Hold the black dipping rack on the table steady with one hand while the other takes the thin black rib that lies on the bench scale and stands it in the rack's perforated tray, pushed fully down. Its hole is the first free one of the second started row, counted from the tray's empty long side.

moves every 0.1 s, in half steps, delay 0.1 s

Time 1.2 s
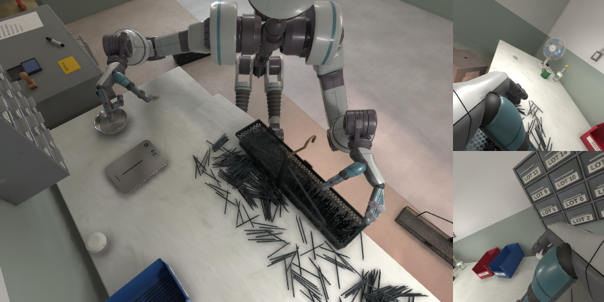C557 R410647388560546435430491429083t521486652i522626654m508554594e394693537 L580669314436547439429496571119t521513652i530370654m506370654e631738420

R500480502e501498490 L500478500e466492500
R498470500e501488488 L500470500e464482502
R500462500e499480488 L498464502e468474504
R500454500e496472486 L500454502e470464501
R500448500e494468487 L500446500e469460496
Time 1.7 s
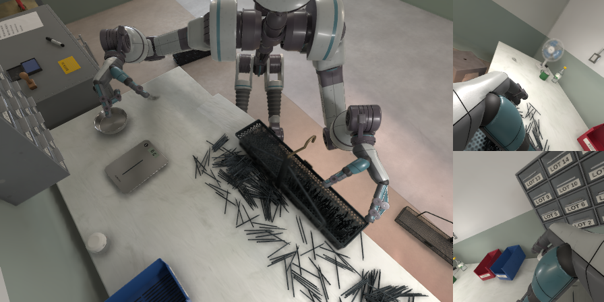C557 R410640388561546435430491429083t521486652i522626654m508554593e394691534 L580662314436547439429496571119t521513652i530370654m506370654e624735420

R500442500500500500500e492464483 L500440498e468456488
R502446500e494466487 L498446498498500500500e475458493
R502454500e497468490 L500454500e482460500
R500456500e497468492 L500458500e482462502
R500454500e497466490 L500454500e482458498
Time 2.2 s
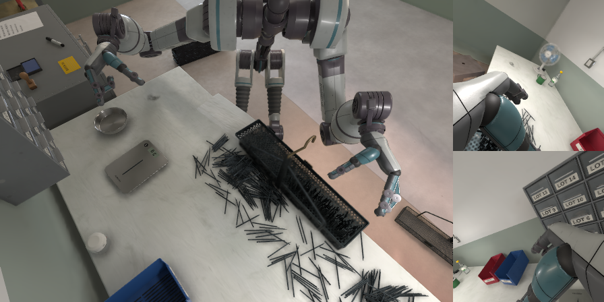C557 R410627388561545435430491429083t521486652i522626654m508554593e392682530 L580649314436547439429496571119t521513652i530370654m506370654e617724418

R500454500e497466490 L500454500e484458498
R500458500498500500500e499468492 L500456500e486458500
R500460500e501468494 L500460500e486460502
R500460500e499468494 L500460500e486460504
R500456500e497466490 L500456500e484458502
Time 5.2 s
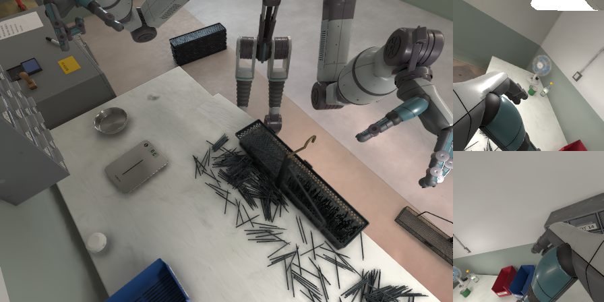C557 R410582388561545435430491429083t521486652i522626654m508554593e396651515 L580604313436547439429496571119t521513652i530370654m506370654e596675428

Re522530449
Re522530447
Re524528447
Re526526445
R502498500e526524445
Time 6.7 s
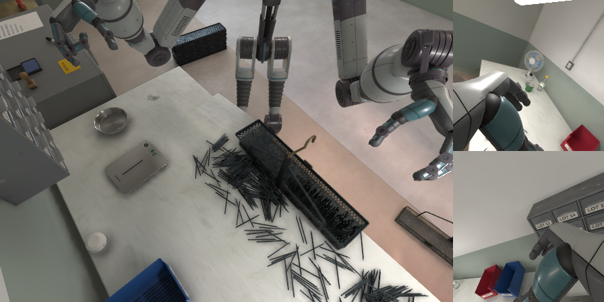C557 R405594386552550431419504441052t522507653i522604654m508554593e410667497 L585609316435558451442504582080t522492653i530392655m506392654e624672432

R481578494523532491500t502510485i503491485 L534526514501534478500t500490500i500510500m500511500
R485580492523530491500t502510483i502492491 L536528514500534480500t500491500i500511500m500511500
R489578493523530491500t501508488i501491496 L538528514498534480500t500491500i500511500m500511500
R491580495523530491500t500508494i501490499 L538532514498534480500t500491500m500511500
R491580495523532493500t500509498i501490500 L536530514496534480500t500491500i500506500m500505500
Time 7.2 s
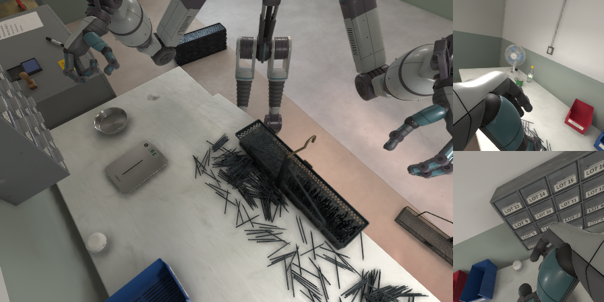C557 R400615384538560429407521468027t524524635i525588635m508554593e414670501 L594617321436571470471513595047t522477653i530409655m506409655e643667438

R493582495524532495500t500508499 L536534516496534482500t500501500m500501500
R497584494522530497500i500495500 L536536516496534484500t501490498i500511498m500504499
R500584496522530497500t500506500i500496500e508506499 L536538514494534485500t500499500i500502500m500502500
R504586498522532497500t500508500e507506495 L536542514492534485500t500497500i500502500m500501500
R506588497522532499500t500501499i501495498m500500499e509506491 L536546516492534487500t499501501i500496501
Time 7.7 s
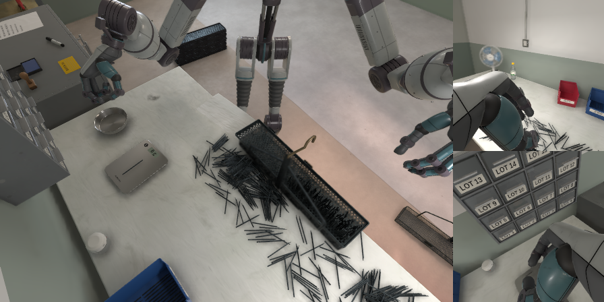C557 R398638383522572434404529500010t524535633i526577635m508554593e418672502 L604627325442581486503519598028t522467653i530420654m506417654e657662444

R508590497522532499500t500497500i500499500m500500499e515510488 L534548516493534489500i500498500
R510590497520532502500t500499500m500500501e516512486 L536550516489534489500
R512594499521532504500t500503501m500500501e520514484 L534556516487536489500
R516598500521530506500t500505500e524516483 L532562516487536491500
R518594500519530508500t501505498i501496498m500500499 L530560515485534494500
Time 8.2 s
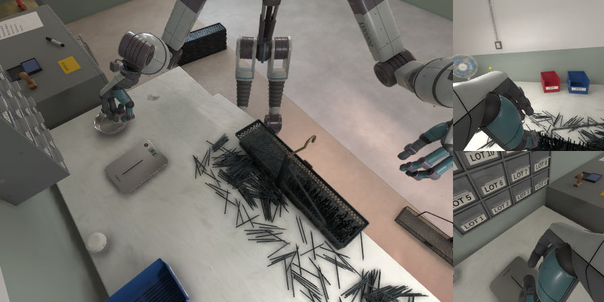C557 R399662383503583444409526533006t524538633i527575635m508554593e422675500 L613640330449586496536526590031t521468653i530417655m506416654e663660450

R518584500515526508500t500502500i500501500m500500499e572538476 L523560511485528496500
R516566500511520509500i500501500m500501500e584544476 L517550508487520495500
R518554500509518507500m500500501e576536479 L513542505490516497500
R514554502509518509500e571530484 L511542507490516497500
R516564500509520511500e596536481 L509556505484520498500
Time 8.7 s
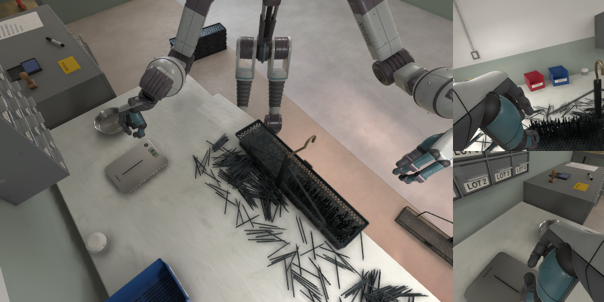C557 R403682384487589456417515554003t524541633i527575635m508555593e437683495 L619654333452588497556534575031t521468653i530417655m506416654e663662454

R522578501510522513500e622538480 L507576505478524499500
R524574501508520513500e601528486 L500592502476524501500
R522560501505516511500 L494592499472522501500
R512542503505512509500 L483588496472518499500
R506528501503508506500 L477580495472514499500
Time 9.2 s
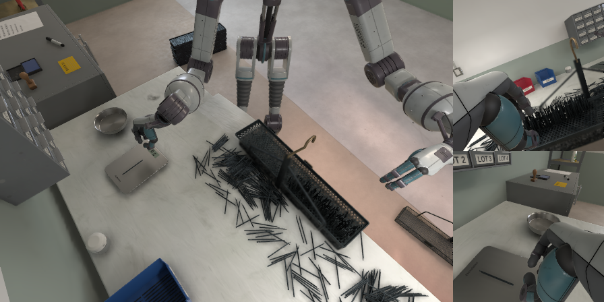C557 R407700385471590466427503568003t524541634i527575635m508554593e460691491 L620674333450586489569547554031t521468653i530417655m506416654e656668457

R502512500 L477568493476510501500
L481558492480506500500
L485538494486502500500
L490524497490502499500
L494510499
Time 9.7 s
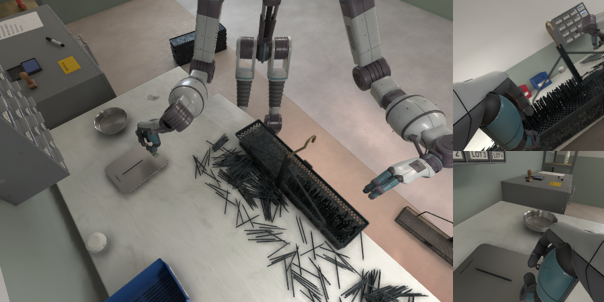C557 R408703385468589468429500571003t524541634i527575635m508554593e462691490 L615690331448582476573557538031t521468653i530417655m506416654e647674459

hold
hold
hold
R498504496502500500500 L496506498t500496500i500503500m500503500
R493508491502502498500 L489512495500498500500t500494500i500505500m500505500
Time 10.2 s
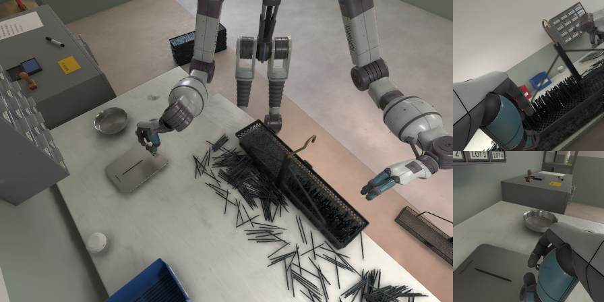C557 R408703385468589468429500571003t524541634i527575635m508554593e462691490 L614691330449582474573558536031t521468653i530417655m506416654e646674459

R486516482504502496500 L479524490i500505500m500505500
R481522474505500493500 L472532485500496500500t500496499m500501500
R476528469509500493500 L468538484502496500500t501489497i500507498m500503499
R474530467509502491500 L470540485t500499500i500501500m500501500
R479528472507502493500e486492465 L474536487500498500500t500495499i500504499m500503499
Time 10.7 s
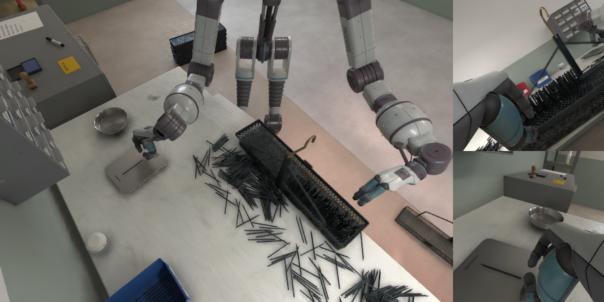C557 R404709379472592474430499572003t524541634i527575635m508554593e461690484 L608698327449582474572557538013t522457652i530425654m506422654e642676458

R484526482504500496500 L483534492t499505501i500497501m500500501
R491520491 L491526495
R496514496500500498500 L496522496
R500508500 L498516498
R500506500 L498510498
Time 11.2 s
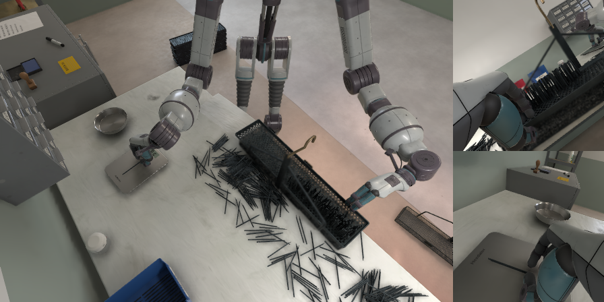C557 R401714376475594476431500572003t524541634i527575635m508554593e459689478 L604706325449582473572557539018t521461653i530423655m506422655e638678456

hold
hold
hold
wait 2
L498502498
L496502496
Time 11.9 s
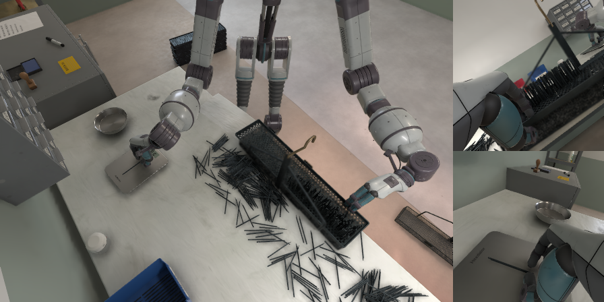C557 R401715376475594476431500572003t524541634i527575635m508554593e460689478 L604707325449582473572557539018t521461653i530422655m506422655e638678456

L494502497
L496500496
hold
L498500498
hold
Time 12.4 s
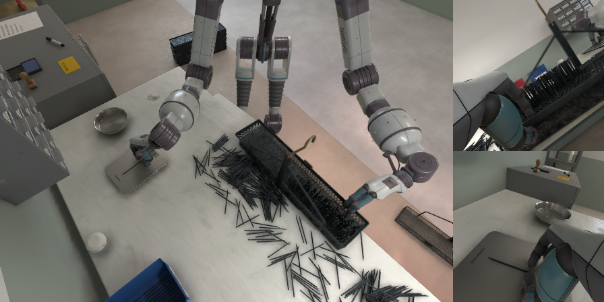C557 R401715376475594476431500572003t524541634i527575635m508554593e460689478 L603707325449582473572557539018t521461653i530422655m506422655e637678455

L498500498
L498500498
L498500498
hold
hold
hold
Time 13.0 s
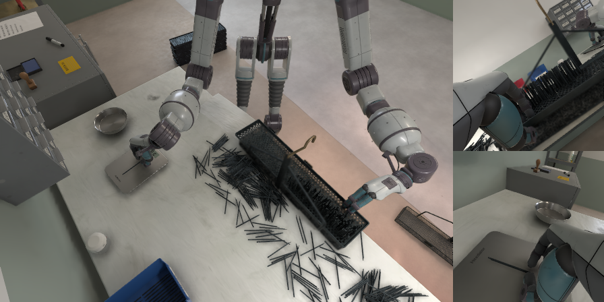C557 R401715376475594476431500572003t524541634i527575635m508554593e460689478 L602707324449582473572557539018t521461653i530422655m506422655e637678455

L498500500
L498500498
L496500498
L498500498
L498500498
L498500498
L498500498
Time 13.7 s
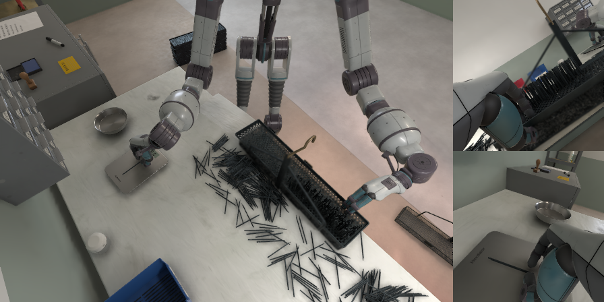C557 R401715376475594476431500572003t524541634i527575635m508554593e460689478 L602707324449582473572557539018t521461653i530422655m506422655e636678454

L498500498
L498500498
L496500498t500500501
L500500500
Lt500499500
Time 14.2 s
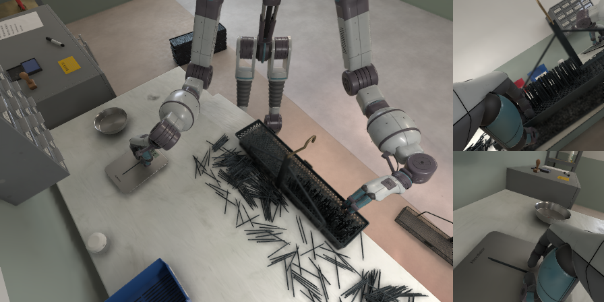C557 R401715376475594476431500572003t524541634i527575635m508554593e460689478 L601707324449582473572557539020t521463653i530422655m506422655e636678454

Lt500498500
hold
hold
Lt500498499
hold
R500502498500502500500 L498502500
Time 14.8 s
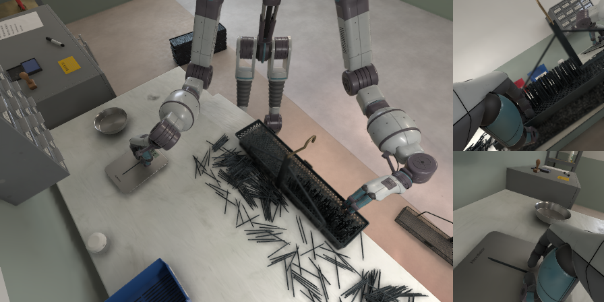C557 R401715376475594476431500572003t524541634i527575635m508554593e460689478 L602707324449582473572557539019t521462654i530422655m506422655e636678454

R502504498 L498504500
R502504498
L500504498t501499500
R500504500 L500504498
hold
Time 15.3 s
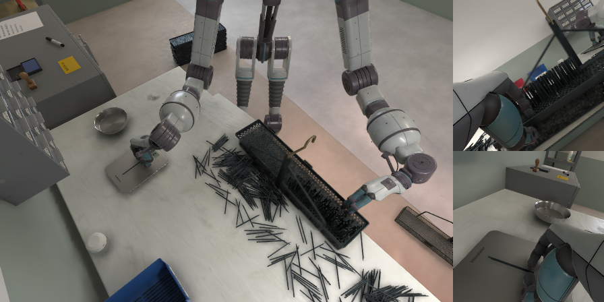C557 R401715376475594476431500573003t524541634i527575635m508554593e460689478 L602708324449582473572557539018t521461653i530422655m506422655e636678454

R500504500 L498504500
R500504498
Lm500500499
hold
Lt500501500m500501499
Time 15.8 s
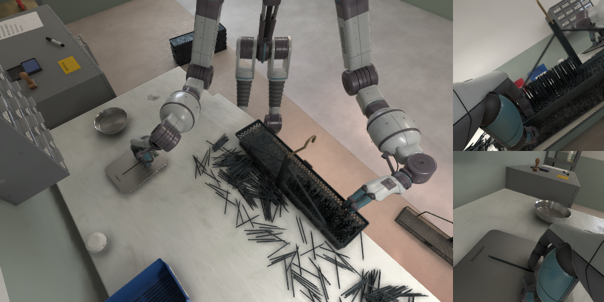C557 R401716376475594476431500573002t524542633i527575635m508554593e460689478 L602708324449582473572557539018t522461653i530422655m506422655e636678454

hold
Rt500502500i500498500
Rt500505500i500496500
Ri501496500
Ri501495500 L498504498m500501500
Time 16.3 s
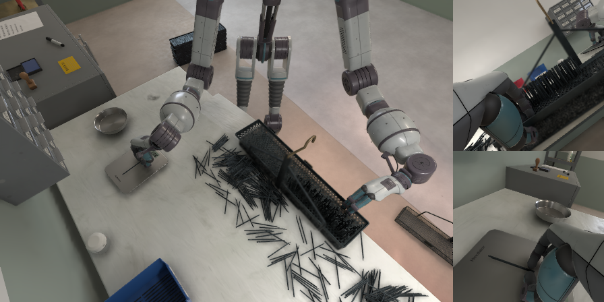C557 R401716376475594476431500573000t525544633i527573635m508554593e460689478 L602708324449582473572557539019t522461653i530422655m506422654e636678454

Rt499503500i500495500 Lt499500501
Ri500496500 Lm499501501
Rt499503500i500496500
Rt500503500
Rt500499500i500499499m500500499 L498504498m500501500
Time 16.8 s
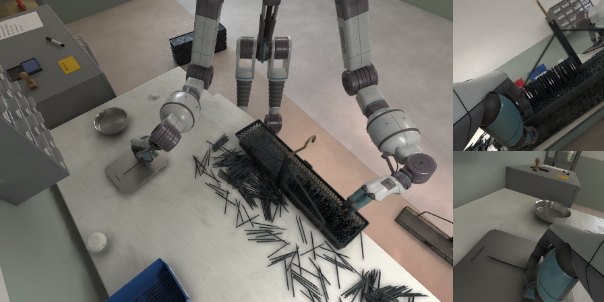C557 R401716376475594476431500573000t524548633i527567636m509554593e460689478 L602708324449582473572558539019t521462654i530422655m505422655e636678454

Rt501501499i501498498m500500497 Lt500500499
Rt501502499i501497498m500499496
R500498498m500500496 Lm501501500
R500492498t500502499m500500496
R498486498t500501499i500498499m500500496
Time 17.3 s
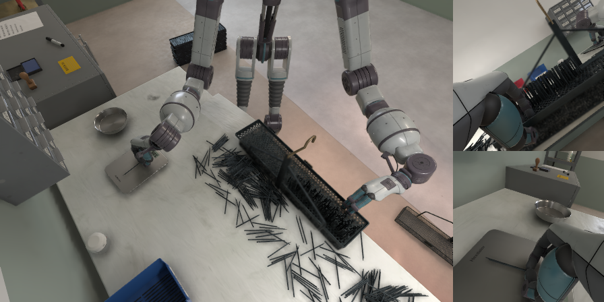C557 R401716376475594476431500573000t524548633i528566635m509554589e460689478 L601708324449582473572558539019t521462653i530422655m505422655e636678454

R498482500m500500497
R500480500 Lt499499500
R500478500
R500480500
R500488500
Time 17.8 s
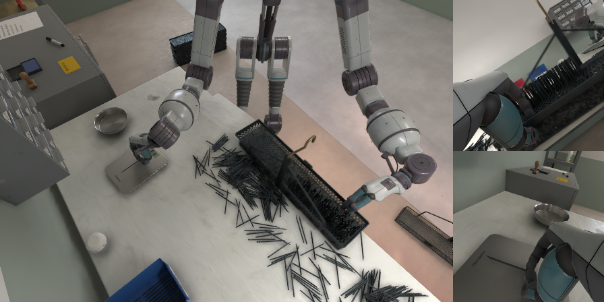C557 R401711376475594476431500573000t524548633i528566635m509554585e460689477 L601708324449582473572558539019t522462653i530422655m506423655e636678454

hold
hold
Lt499498500
R502498500500498500500
R508494501502496500500
R516488502504490500500
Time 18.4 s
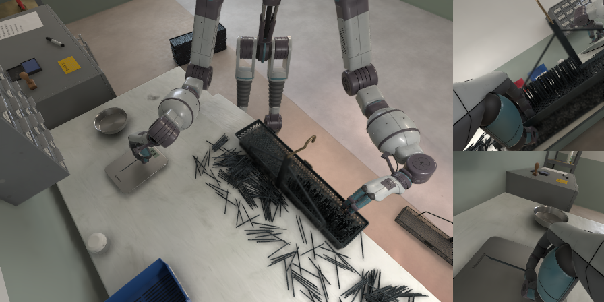C557 R401710376475594476431500572000t524548633i528566635m509554585e460689477 L602708324449582473572558539019t522462654i530422655m506422655e636678454

R523482505506484501500 Lm500501499
R531474508506478501500e481500528 L498504500
R539466509508472499500e481500530 Lt499498499
R548462511510468499500e507504527 Lm499501500
R554460512512464501500t500502499e517506528
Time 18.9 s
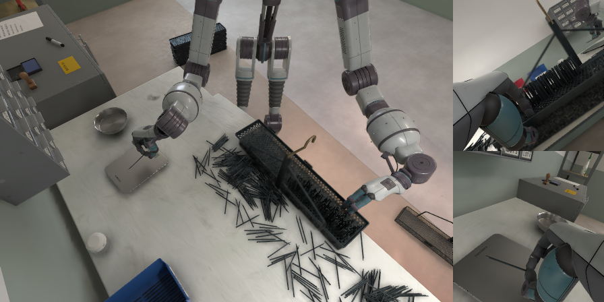C557 R409703378479595478418496558000t524548633i528566635m509554585e457689482 L601708324449582473572557539019t521462653i530422655m506422654e636678454

R558460513512464503500m500500499e501504530
R558462513512464503500t500503499m500501498e505504528 Lm500501500
R558464511512464503500i500498499m500501497e517506524
R560464511510462503500t501504499i501497499m500500497e509504523 L500504498m501501500
R562466513510464503500m500500497e489500523
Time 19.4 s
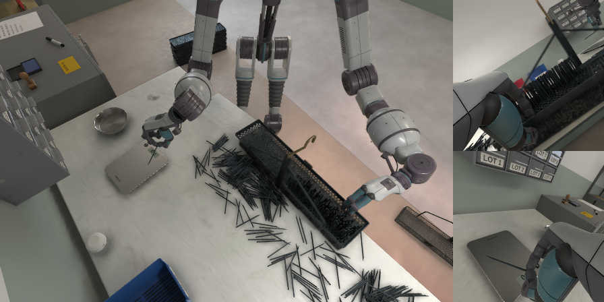C557 R425693382483597482404489527000t524548633i528566635m509555583e460690489 L601708324449582473572558539019t521462653i530422655m505423654e636678454

R562468513513464505500m500501497e500502520
R563470509513464505500t500504498i500496498e520504516 L498504498
R565472508513464505500e512502515 Lm500502500
R566472510511464507500e491498513
R566474510511464507500t501503498i501497498m500499501e504502514
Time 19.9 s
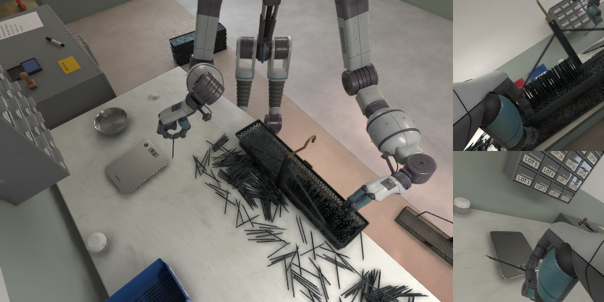C557 R442684385484598487402483493000t524548633i528566636m509556579e461691494 L602708324449582473572558539019t521461653i530422655m506422655e636678454

R566478510513464507500e523506511 Lt500499500
R567476508511464507500
R569478508511464509500t500503499i500497499m500500501
R567480508511466509500t500502499i500498499m500500502 L498504500t500498500
R569482508511466509500t500503499m500500503e521504504
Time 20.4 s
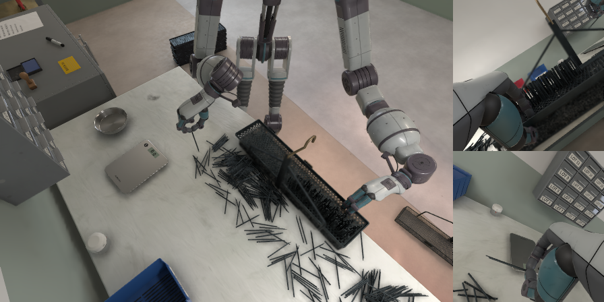C557 R459678388479597492411477460000t524548633i528566636m509555581e462691496 L602708324449582473572558538019t521462653i530422655m506422655e636678454

R571482508509464511500i501497498m500500502e531506506
R575484507510464513500t501504498m500500499e514504502 L500504500
R573484508510466513500m500500499e495498491 Lm500501499
R571486504509466511500e490496485
R573488506510464513500i500496498m500500499e492498483
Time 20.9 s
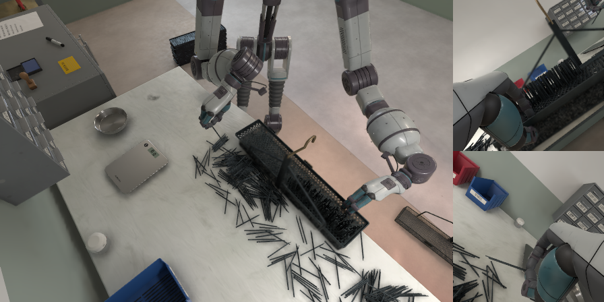C557 R478673390470595492431473433000t524548633i528566636m509555582e464691496 L602708324449582473572558539018t521461653i530422655m506422655e636678454

R575490505510464513500m500500498e496500480
R577490505508466515500m500501498e521504491 Lm500502500
R577490503506466515500m500501498e541506503
R577492503506466515500
R577494501506466515500
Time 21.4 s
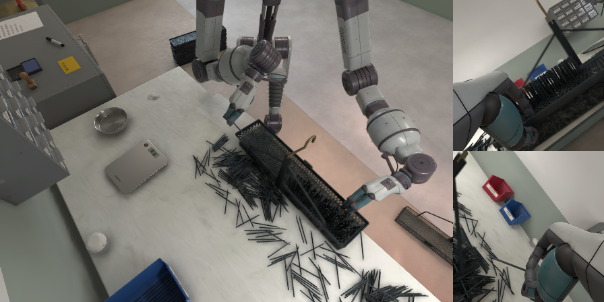C557 R497670391459591488460471413000t524548633i528566636m509556579e467692493 L602708324449582473572558539018t521461653i530422655m506422654e636678454

R576494499506466515500 L498504498m501503499
R576496499504466518500 Lt501499500
R576498497504466518500e502498468
R576500497504468520500e502498466
R576498493502468520500e506496465
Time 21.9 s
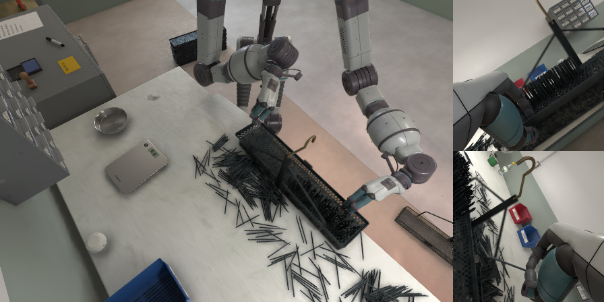C557 R517669391450584478493471405000t524548633i528566636m509556579e470692487 L602708324449582473572558539019t522461653i530422655m506422654e636678454

R575502491502468518500e508498467 Lm500502500
R575504491502468518500e508498465
R575506489500468520500 Lt500499499m499502500
R577504485498466520500
R574506479499468522500
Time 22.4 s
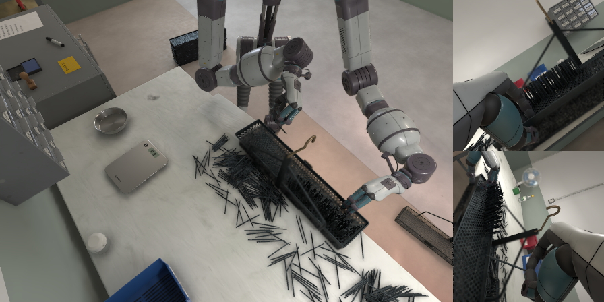C557 R537669388442573464525474407000t524548633i528566636m509556579e473691478 L601708324449582473572558539019t522462653i530422655m506423654e636678454

R572508478497468523500e507492453
R571510472496468521500e495486438 L500504498t500498500
R569512468496468521500e490482431 Lm500501500
R564512462495470523500e492480434 L500502498
R562516459493470523500e493482444
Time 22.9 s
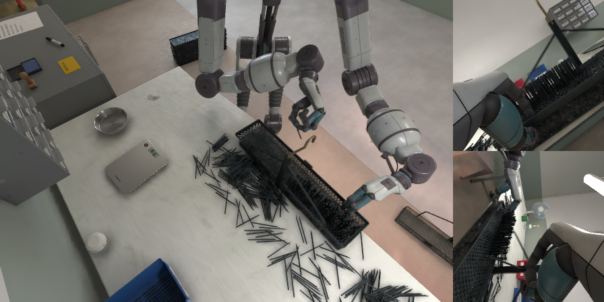C557 R555670381441559445555479419000t524548633i528566636m509556579e474688464 L601708324449582473572558538019t521462653i530422655m506423654e636678454

R555516453492470521500e490482447 L500504500
R549518450492470521500e486480447
R542518445490470521500e482476446
R537518439490472521500e480474446 L498504498
R527518438490476519500e476472448
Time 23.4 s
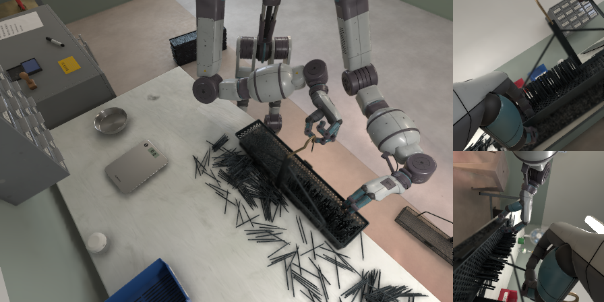C557 R569673368447541426577488437000t524548633i528566636m509556579e472683450 L602708324449582473572558539019t521462653i530422655m506423655e636678454

R517520438492478517500
R505518443493482513500
R498518450497488508500
R493512461498492504500 Lm501501500
R492512469i500497499
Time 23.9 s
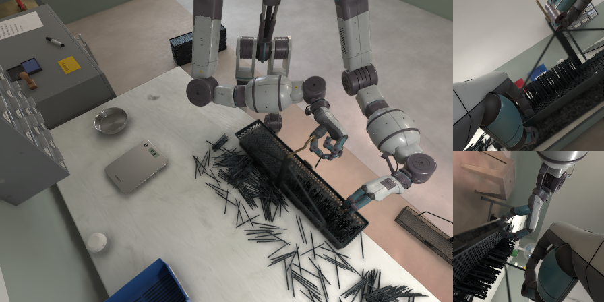C557 R573677354453530417587496450000t524548633i528566636m509556579e468677440 L601708324449582473572558539019t521462653i530422655m506423654e636678454

R491506479t500503498i500498499m500499502
R495504489t500502499m500499503 Lt500498500
R497502494m500499504
Rm500499504
R500500498498500500500 Lm500500499
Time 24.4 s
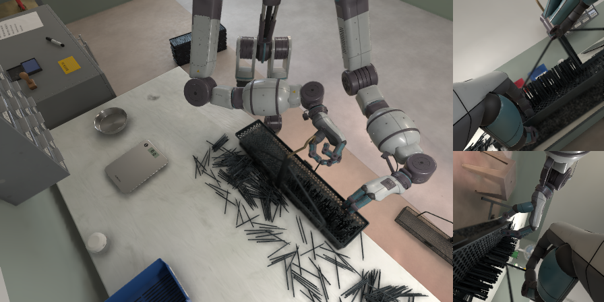C557 R571678350454530416587496451000t524548633i528566636m509555583e465676438 L602708324449582473572558539018t522462654i530422655m506423655e636678454

hold
R500502500500500500500 Lt500498499
Lm499501500
R498502496500504500500
R497504492498508502500 Lt500499500
R496510486496514502500e522502497
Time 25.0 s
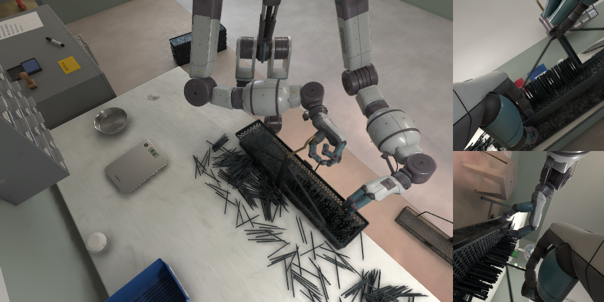C557 R571679349454529416587496450000t524548633i528566636m509554584e466676438 L601708324449582473572557539018t521461653i530422655m506422654e636678454

R494514483496518504500 Lm500502501
R489518475495524505500
R489520473495528505500
R491520475495526507500 Lm500501500
R493516479495522505500t500503498
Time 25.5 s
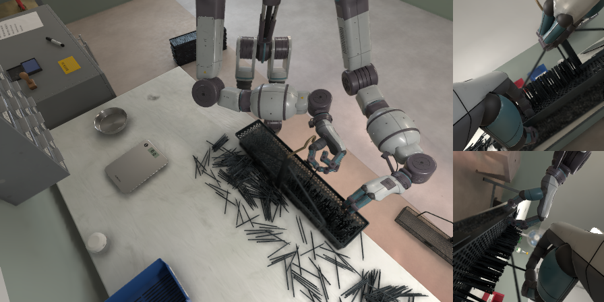C557 R568682345438524425577496436000t524548633i528566636m509554584e475678438 L601708324449582473572558539019t521462653i530422655m505423655e636678454

R494514485496516502500m500501499
R495512489498508502500
R497508494
R498506498m500500501 Lm501501500
R498504500500500500500
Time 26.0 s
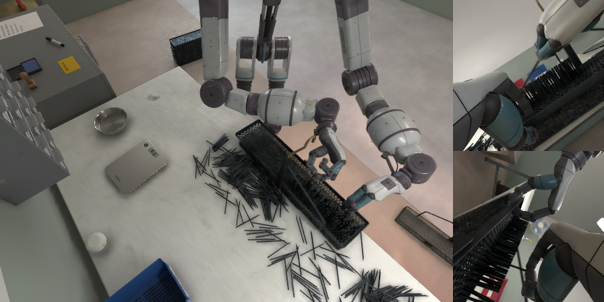C557 R566685342429520432569496427000t524548633i528566636m509555584e482678438 L601708324449582473572558539019t521462653i530422655m505423655e636678454

L500502498
hold
L498504500
R500500498 Lt500498499
R502502498 Lm500500499
R504502496
